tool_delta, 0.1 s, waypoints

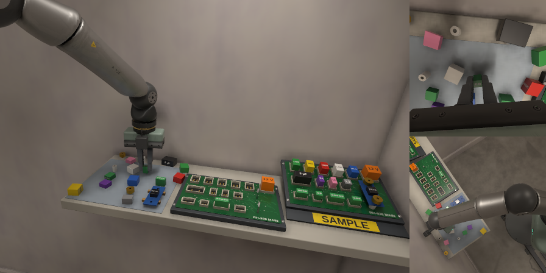R -164 371 653, 0 100 -1, 100 0 1, 15. Base. Camera 401, 2 37 93, 100 -6 0

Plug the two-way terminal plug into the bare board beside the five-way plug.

R500500487499501500485
